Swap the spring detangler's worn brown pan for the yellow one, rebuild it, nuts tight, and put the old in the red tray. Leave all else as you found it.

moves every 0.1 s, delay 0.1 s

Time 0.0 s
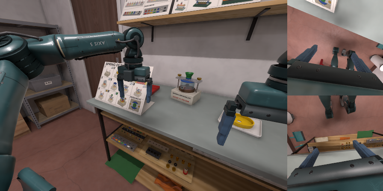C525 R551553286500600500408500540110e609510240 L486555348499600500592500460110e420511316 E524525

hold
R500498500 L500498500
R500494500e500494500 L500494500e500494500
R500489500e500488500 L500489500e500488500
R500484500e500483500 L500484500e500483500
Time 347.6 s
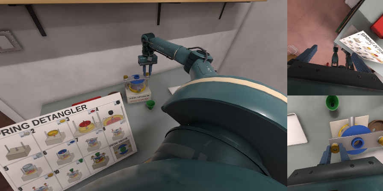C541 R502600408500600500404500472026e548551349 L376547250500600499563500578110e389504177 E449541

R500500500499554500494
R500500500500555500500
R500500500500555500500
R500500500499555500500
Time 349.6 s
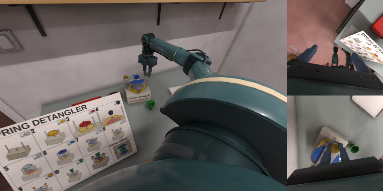C541 R502600408500600501578500438025e548553349 L376547250500600499563500578110e390504177 E449541

R500501499499555500500
R500501499499556500500
R499501499499556500500
R499501499498551500500
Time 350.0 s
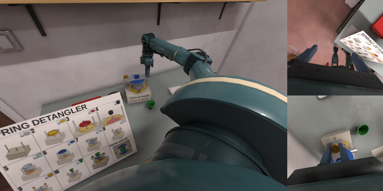C541 R502600408500600501506501400025e548552349 L376547250500600499563500578110e390504177 E449541

R499501499498531500500
R500500500499511500500
hold
hold
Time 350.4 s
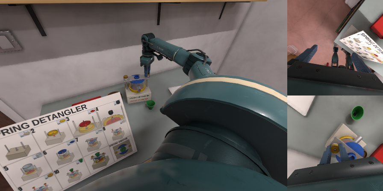C541 R502600408501600501458501409025e548553349 L376547250500600499563500578110e390504177 E449541

R499500500499497501510
R499500500499491501509
R500500500500473500500
R501500500501454500500
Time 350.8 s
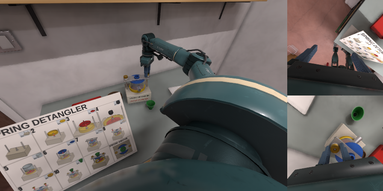C541 R502600408500600500463500407034e548553349 L376547250500600499563500578110e390504177 E449541

R500500500500446500500
R500500500500445500500
R500500500501445501500
R500500500501445501500
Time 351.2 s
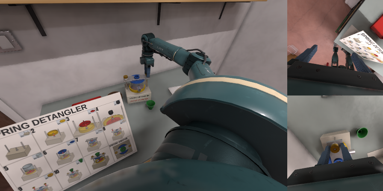C541 R502600408500600500537500407034e548553349 L376547250500600499563500578110e390504177 E449541

R501500500500445500500
R500500500500445500500
R500500500501445500500
R500500500501445501500
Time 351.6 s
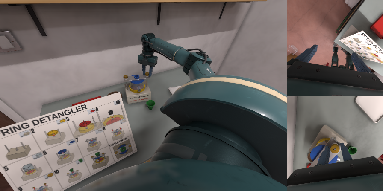C541 R502600408500600500594500465034e548552349 L376547250500600499563500578110e390504177 E449541

R500500500501445501500
R500500500501445500500
R500500500501445500500
R500500500500445500500
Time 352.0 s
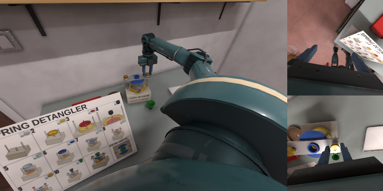C541 R502600408500600500589500546034e548552349 L376547250500600499563500578110e390504177 E449541

R500500500500444500500
R500500500500444500500
R500500500501445501500
R500500500501445501500e502497500
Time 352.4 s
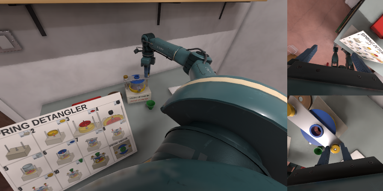C541 R502600408500600500525500597034e548552349 L376547250500600499563500578110e390504177 E449541

R500500500500445500500
R500500500500445500500
R500500500501445500500
R500500500501445500500
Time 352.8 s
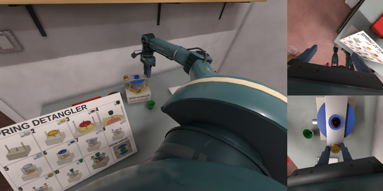C541 R502600407500600500445500583034e548551349 L376547250500600499563500578110e390504177 E449541

R500500500500445500500
R500500500500445500500
R500500500500445501500
R500500500500449501483
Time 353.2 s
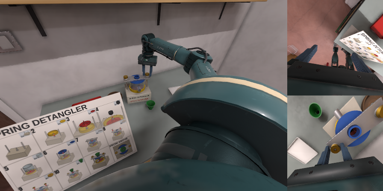C541 R502600407500600500401500515034e548551349 L376547250500600499563500578110e390504177 E449541

R500500500500471500500
R500500500500497500500
R500500500500524500500
R500500500500543500500
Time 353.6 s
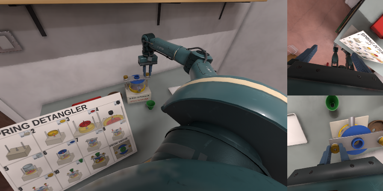C541 R502600407500600500404500471026e548551349 L376547250500600499563500578110e390504177 E449541

R500500500500550500500
R500500500499552499500
R500500500499552499500
R500500500499551500500e501496500
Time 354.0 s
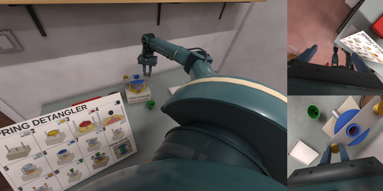C541 R502600408500600500409500541025e548551349 L376547250500600499563500578110e390504177 E449541

R500500500500551500500
R500500500499552499500
R500500500499552499500
R501500500499552500500
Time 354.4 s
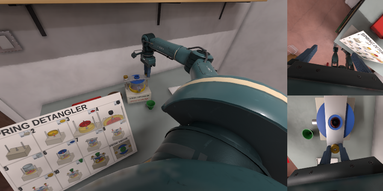C541 R502600408500600500463500593025e549550349 L376547250500600499563500578110e390504177 E449541

R501500500499551500500
R501500499499551500500
R500500499499552500500
R500500499498552500500
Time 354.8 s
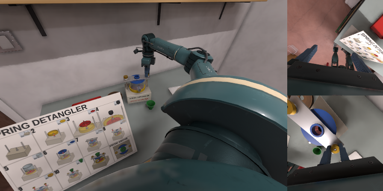C541 R502600408500600501539499592025e549551349 L376547250500600499563500578110e390504177 E449541

R500500499498551500500
R500500499499548500500
R500500499499530500500
R500500499499511500500
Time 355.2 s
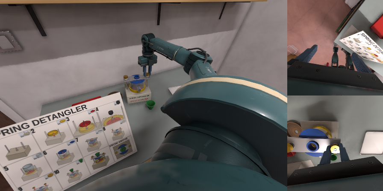C541 R502600408500600501592499539025e548551349 L376547250500600499563500578110e390504177 E449541

hold
hold
R500500499499503500500
R500500499499508500500
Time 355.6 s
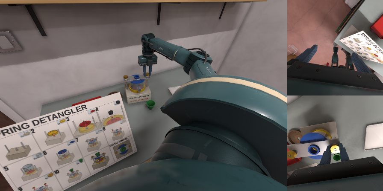C541 R502600408500600501595500530025e548552349 L376547250500600499563500578110e390504177 E449541

R500500499499521500500
R500500499499531500500
R500500499499523500500
hold
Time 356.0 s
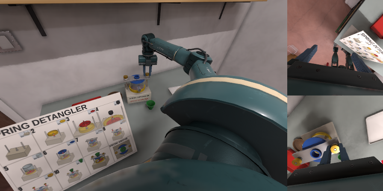C541 R502600408500600501600500502025e548552349 L376547250500600499563500578110e390504177 E449541

hold
hold
R500500499499503500500
R500500499499508500500
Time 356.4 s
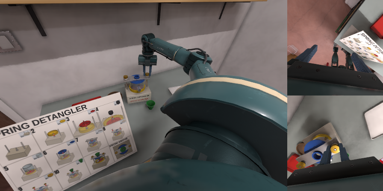C541 R502600408500600501600500494025e548552349 L376547250500600499563500578110e390504177 E449541

R500500499499519500500
R500501499499527500500
R500500499499519500500
hold
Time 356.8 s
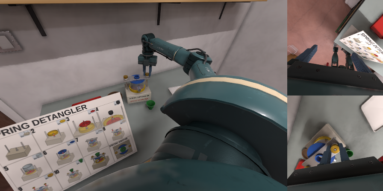C541 R502600408500600501595500470025e548552349 L376547250500600499563500578110e389504177 E449541

hold
R500500499500504500500
R500500499500508500500
R500500499499511500500
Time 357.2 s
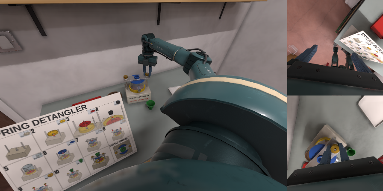C541 R502600408500600500593500463025e548552349 L376547249500600499563500578110e390504177 E449541

R500500499499511500500
R500500499500508500490
hold
hold
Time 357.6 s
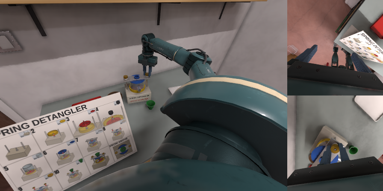C541 R502600408500600500587500452025e548552349 L376547250500600499563500578110e390504177 E449541

hold
hold
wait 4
R500500499500504500500
R500500499499507500500
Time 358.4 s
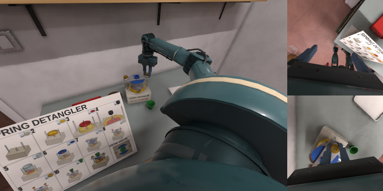C541 R502600408500600500587500450025e548552349 L376547250500600499563500578110e390504177 E449541

R500500499499511500500
R500500499500513500500
R500500499500509500500
hold
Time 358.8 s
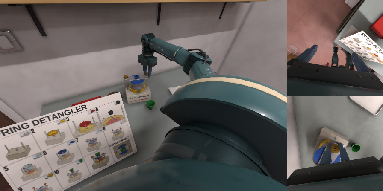C541 R502600408500600500579500439025e548552349 L376547249500600499563500578110e390504177 E449541

hold
R500500500500500500500
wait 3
R500500500500500500511
hold
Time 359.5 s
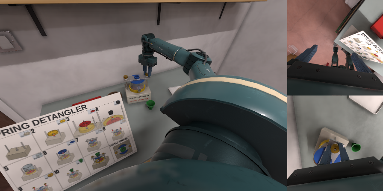C541 R502600408500600500579500439025e548552349 L376547250500600499563500578110e390504177 E449541

hold
hold
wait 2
R500486499500502500500
R499472499499501500500
